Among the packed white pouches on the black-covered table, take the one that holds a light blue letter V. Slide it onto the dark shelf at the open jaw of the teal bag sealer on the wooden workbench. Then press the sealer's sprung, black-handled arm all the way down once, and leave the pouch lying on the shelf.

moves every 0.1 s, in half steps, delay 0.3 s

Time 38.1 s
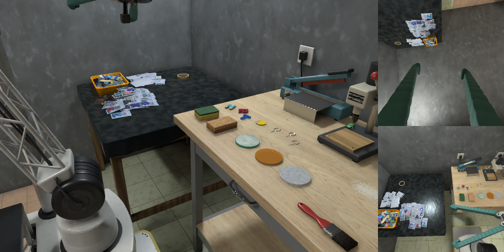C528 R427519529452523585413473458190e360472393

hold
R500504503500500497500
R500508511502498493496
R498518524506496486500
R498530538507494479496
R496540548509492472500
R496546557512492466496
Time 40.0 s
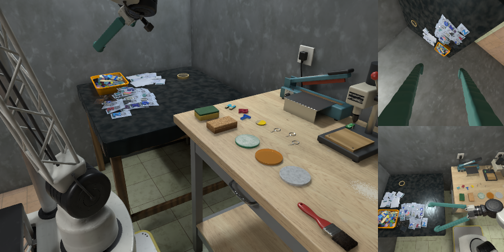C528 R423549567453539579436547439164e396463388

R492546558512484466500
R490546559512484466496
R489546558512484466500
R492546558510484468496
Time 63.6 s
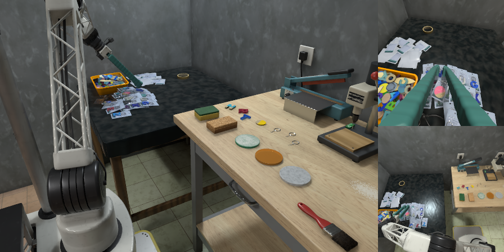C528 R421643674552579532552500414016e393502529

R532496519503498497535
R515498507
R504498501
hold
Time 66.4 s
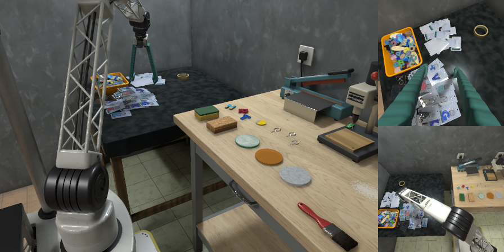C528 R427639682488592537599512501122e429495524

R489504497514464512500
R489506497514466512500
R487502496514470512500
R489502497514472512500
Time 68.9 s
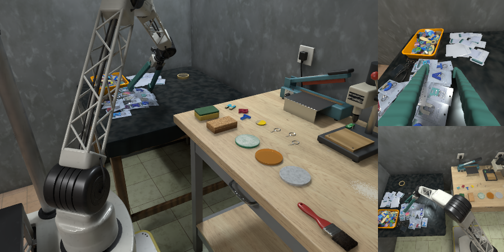C528 R419654682450573546581521554112e448503531

hold
R500502500500500503487
hold
hold
R500502500
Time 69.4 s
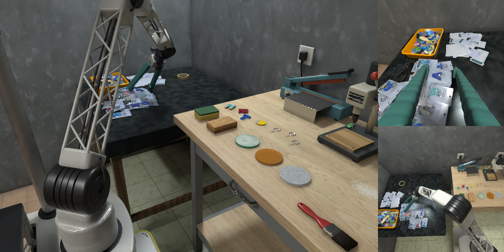C528 R419654682450573547581521554112e447503530

R499502499499500501500
hold
R499500499500500500497
hold
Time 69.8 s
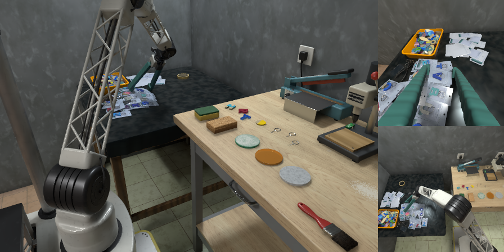C528 R420654682450573547581521554102e448503530

hold
hold
hold
hold
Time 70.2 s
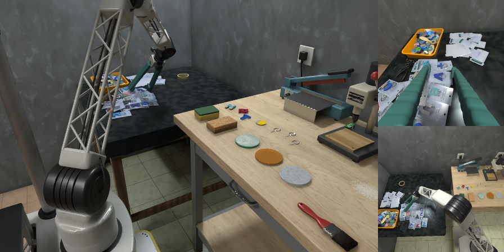C528 R419654682450573547581521554096e447503530

R500492500499500501503
R500480500
R501468499500500497500
R504460496502502493500
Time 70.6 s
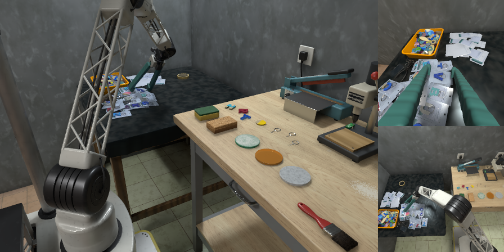C528 R419654682450573547581521554097e447503530

R506458492503504486500
R510460490503504480500
R509468492502504482500
R509480494500502486500
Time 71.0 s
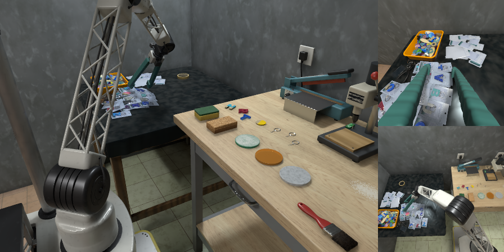C528 R420648681453574547582518554100e446500527

R503490497
R500494500500500497500
hold
hold
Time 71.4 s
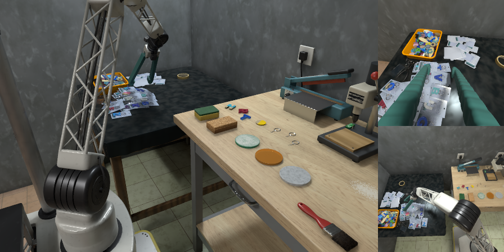C528 R422642680462578549585508553100e441494520

hold
R500500497499504499496
R499498496496510499488
R496496493492518497500
R496498493487524496476
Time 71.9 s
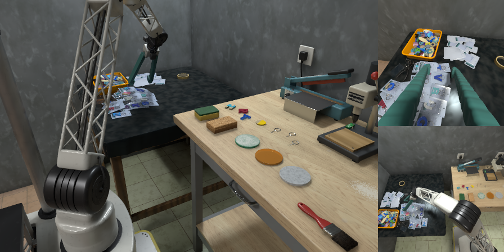C528 R422642680462578549585508552100e440493519

R493498493485528493500
R493496493485532493470
R494494491486534494500
R496494490487536493476
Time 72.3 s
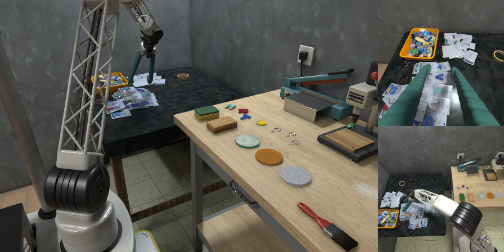C528 R421641679469582549590509542094e436491517

R494498491487536493500
R493496490490536493482
R494498491492538494500
R493498490494540494481
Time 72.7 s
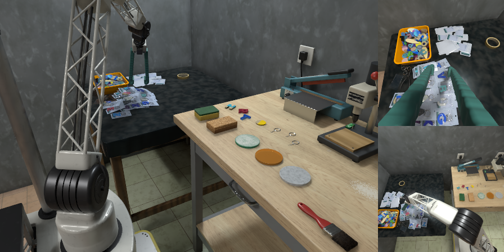C528 R420641677484587546598509518059e428489515

R494500491496540493500
R493500490497538494481
R493500490499538493500
R493500490502540493489
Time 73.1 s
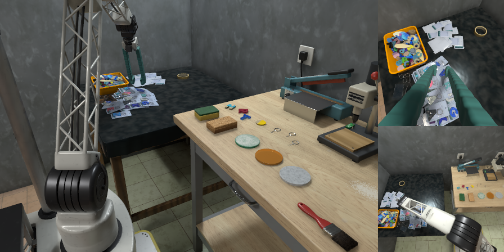C528 R418640675499590543599505491036e420488515

R490500490503540492500
R493502490504538493500
R494504491506538492500
R495502489507538490500
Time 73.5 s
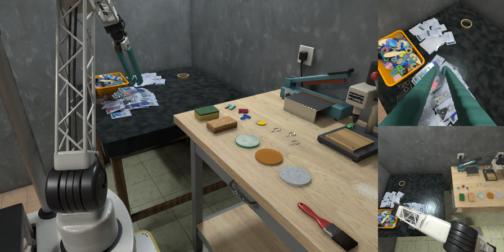C528 R417640673514590540593501465013e412489515

R493502490510538490500
R493502490512536489500
R493504490513534487500
R494506491513532487500
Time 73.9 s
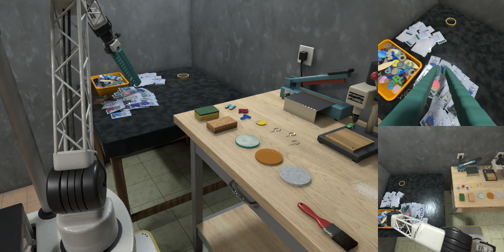C528 R415641672529588538580499441013e403491517

R497512494510526490500
R499522499507518493500
R503524500503510494500
R503522500
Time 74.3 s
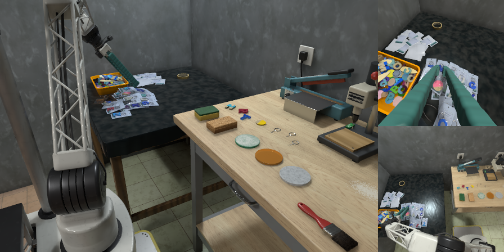C528 R414642670545582537563500423013e394495521

R506518503
R510510507
R515504510
R520504512
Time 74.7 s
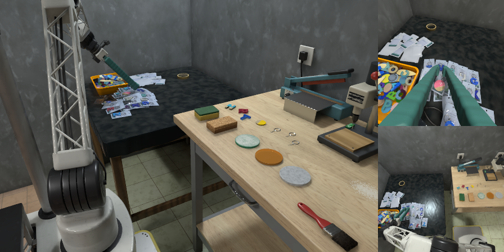C528 R414646670551579535557500417013e390499525

R521504513
R521506513
R520506514
R518506513
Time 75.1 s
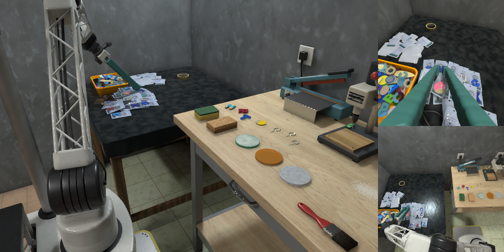C528 R417648672551579534557499418013e391501527

R518506513
R518506513
R520506514
R520504514
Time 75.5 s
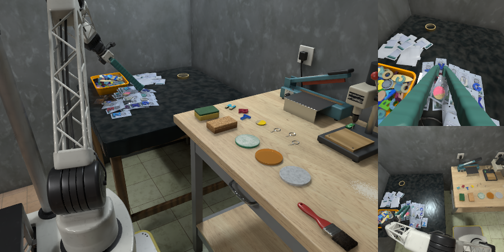C528 R421650675551579534557499418013e393502530

R520504514
R518504513
R518504510
R517504509
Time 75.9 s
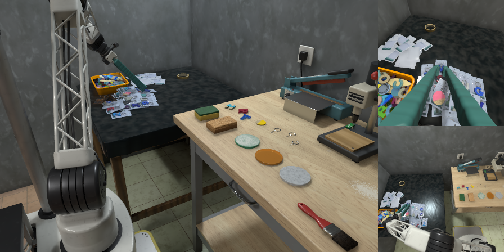C528 R425651678551579534557499417013e395504532

R510494504
R503482503500500500523
R513472510500498503500
R529472525499496504540
